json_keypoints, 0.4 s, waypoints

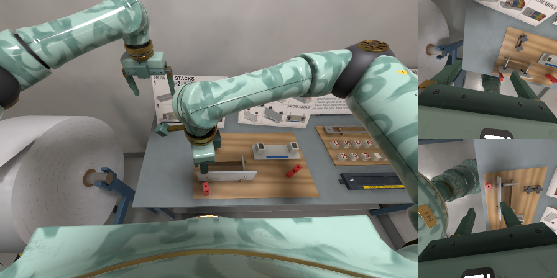R 289 9 1221, -1 0 -100, 99 12 -1, 56. L 518 167 1284, -1 1 -100, -1 -100 -1, 110. Base. Camera 86 -2 1620, 57 -2 -82, -3 -100 0
{"right": {"points": [289.9, 8.9, 1340.9, 250.8, 4.2, 1221.3, 326.5, 13.3, 1220.5]}, "left": {"points": [518.6, 165.4, 1404.1, 517.5, 101.7, 1283.4, 518.2, 231.7, 1284.8]}, "base": [0.0, 0.0, 0.000]}

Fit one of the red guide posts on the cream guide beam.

{"right": {"points": [289.4, 8.9, 1240.1, 250.3, 4.3, 1120.6, 325.9, 13.4, 1119.7]}, "left": {"points": [518.5, 165.9, 1302.0, 517.4, 102.2, 1181.4, 518.2, 232.1, 1182.8]}}
